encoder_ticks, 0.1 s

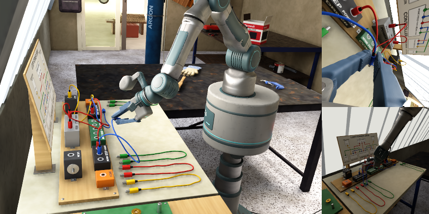R joints -39 44 105 97 -45 68, 614 251 129, 67 -35 -65, 38 -59 71, 11. Torso joints 250. Base. Camera 630 1396 655, -15 -91 -38, -99 13 7
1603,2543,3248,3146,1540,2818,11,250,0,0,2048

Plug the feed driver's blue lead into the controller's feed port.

1592,2560,3240,3091,1470,3043,0,250,0,0,2048
